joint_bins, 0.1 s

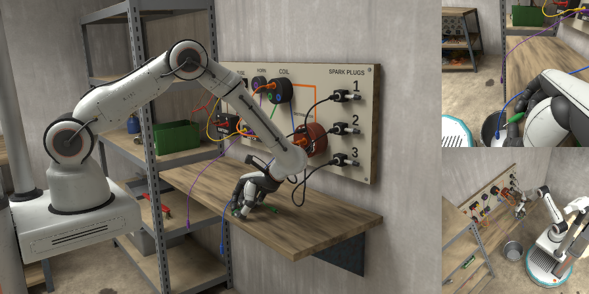R joints 21 54 88 14 87 -129, 522 -27 759, -49 19 -85, 36 93 0, 11, tips 24 42 155, 25 88 157, 8 62 105, -14 57 93, -30 55 84. Torso joints 513. Base. Camera -118 -1049 1315, 49 83 -26, 85 -52 -7

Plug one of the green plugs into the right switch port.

128 128 128 128 128 128 11 128 128 127 128 124 127 128 128 128 128 128 128 128 128 128 128 128 128 128
